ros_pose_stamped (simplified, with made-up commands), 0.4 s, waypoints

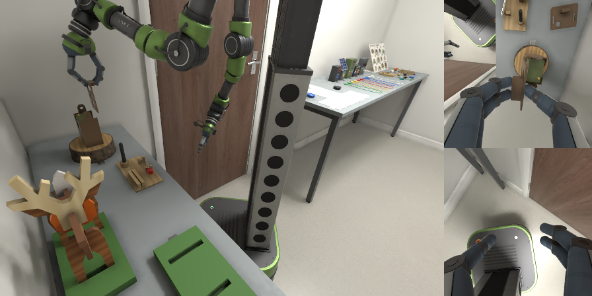R 231 -201 651, 32 5 -95, -7 -99 -7, 70, tips 0 -44 145, 12 43 146, -12 43 146. L 564 123 1076, -3 -3 -100, 71 70 -4, 14, tips 0 16 145, 12 -15 146, -12 -15 146. Base. Camera 49 871 1312, 5 -85 -52, -99 -9 5
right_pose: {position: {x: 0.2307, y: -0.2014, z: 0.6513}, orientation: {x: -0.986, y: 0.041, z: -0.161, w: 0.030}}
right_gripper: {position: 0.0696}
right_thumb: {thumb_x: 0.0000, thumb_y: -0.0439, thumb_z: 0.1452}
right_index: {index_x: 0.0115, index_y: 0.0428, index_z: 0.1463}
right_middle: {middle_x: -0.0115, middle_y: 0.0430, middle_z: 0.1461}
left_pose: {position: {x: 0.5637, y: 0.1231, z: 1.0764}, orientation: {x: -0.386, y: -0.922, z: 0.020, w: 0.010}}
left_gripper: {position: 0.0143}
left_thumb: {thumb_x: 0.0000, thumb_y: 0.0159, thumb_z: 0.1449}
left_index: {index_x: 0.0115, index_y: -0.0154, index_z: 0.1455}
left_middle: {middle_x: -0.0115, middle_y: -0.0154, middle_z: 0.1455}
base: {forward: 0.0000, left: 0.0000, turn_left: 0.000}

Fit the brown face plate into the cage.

right_pose: {position: {x: 0.2305, y: -0.2013, z: 0.6514}, orientation: {x: -0.986, y: 0.041, z: -0.161, w: 0.030}}
right_gripper: {position: 0.0704}
right_thumb: {thumb_x: 0.0000, thumb_y: -0.0441, thumb_z: 0.1452}
right_index: {index_x: 0.0115, index_y: 0.0431, index_z: 0.1463}
right_middle: {middle_x: -0.0115, middle_y: 0.0427, middle_z: 0.1461}
left_pose: {position: {x: 0.5705, y: 0.1297, z: 1.0711}, orientation: {x: -0.386, y: -0.923, z: 0.012, w: 0.008}}
left_gripper: {position: 0.0000}
left_thumb: {thumb_x: 0.0000, thumb_y: -0.0070, thumb_z: 0.1343}
left_index: {index_x: 0.0115, index_y: 0.0049, index_z: 0.1360}
left_middle: {middle_x: -0.0115, middle_y: 0.0049, middle_z: 0.1360}
base: {forward: 0.0000, left: -0.0001, turn_left: 0.000}
